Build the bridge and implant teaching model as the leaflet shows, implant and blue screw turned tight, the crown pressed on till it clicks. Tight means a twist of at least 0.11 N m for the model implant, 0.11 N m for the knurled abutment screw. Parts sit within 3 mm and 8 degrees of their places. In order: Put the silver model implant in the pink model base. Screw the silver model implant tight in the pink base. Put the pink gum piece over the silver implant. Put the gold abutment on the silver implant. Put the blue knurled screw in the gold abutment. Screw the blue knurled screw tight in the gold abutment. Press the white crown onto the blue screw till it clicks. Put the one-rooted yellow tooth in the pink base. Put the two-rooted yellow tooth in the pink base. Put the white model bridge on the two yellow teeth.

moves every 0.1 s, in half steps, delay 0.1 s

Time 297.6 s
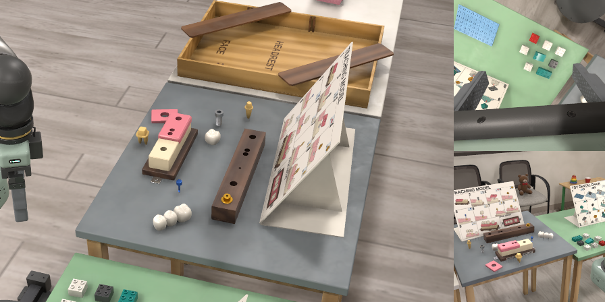C538 R421724497496600494473505596110e364648568

hold
R500506500
R500520500e500518500
R500536500e500536500
R500544500e500544500
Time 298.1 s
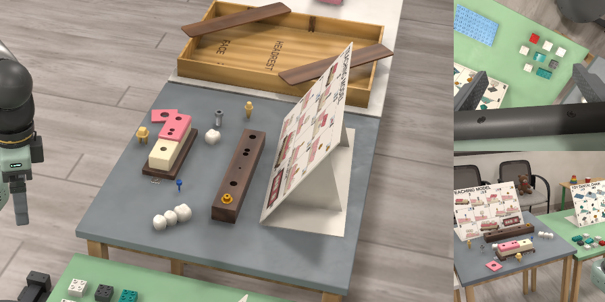C538 R421728497496600494473505596110e365652567

R500544500e500542500
R500540500e500540500
R500526500e498536502
R500510500
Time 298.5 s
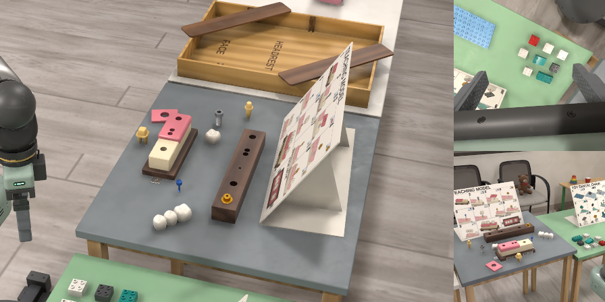C538 R421736497496600494473505596110e364661567

hold
hold
hold
hold
R511506523500492500500
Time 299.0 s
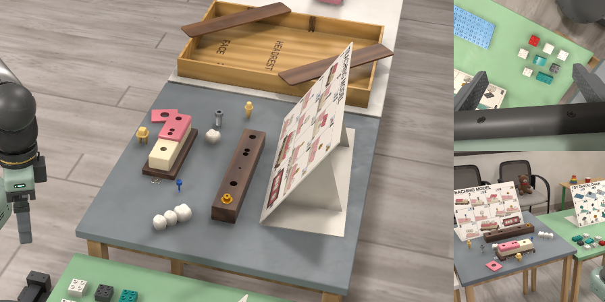C538 R421737497496600494473505596110e364661568

R524514547500482500500
R536518572500474500500
R544522584502470500460
R547524593502468500460
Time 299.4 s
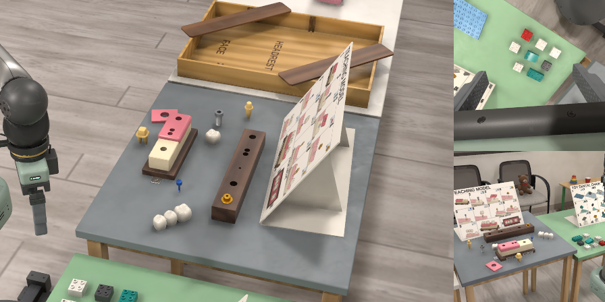C538 R427740509497600493459505591110e363661572

R549526593502466498460
R549524593502466498462
R549524595502466500500
R549526595502466500500
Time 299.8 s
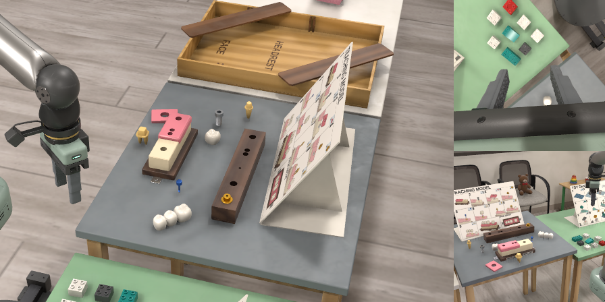C538 R437745529499600494437504578039e363661575

R549524593502466500500
R547524593502466500500
R547526593502466500500
R547526593502466498500
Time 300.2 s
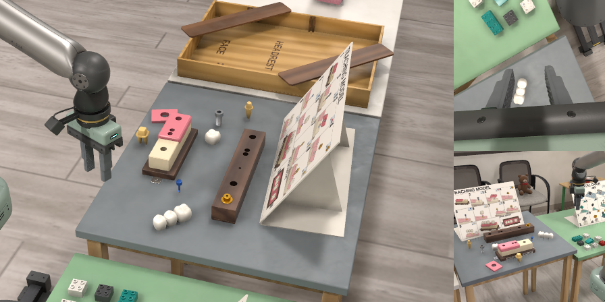C538 R448751550500600495419503559039e367661575

R549524593502466498500
R549524595502466500500
R549524593502466500500e549512488
R547524593502466500500e553514487
